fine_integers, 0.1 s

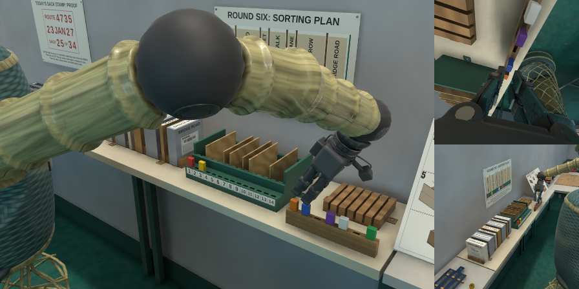R 752 -268 104, -27 43 -86, -86 -52 1, 18. Base. Camera 294 -976 585, 30 87 -40, 94 -33 -3
75245,-26841,10417,-24490,13831,6662,1800,0,0,0

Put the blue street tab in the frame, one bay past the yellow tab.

75263,-26756,8971,-24487,13833,6653,1798,-5,1,-1
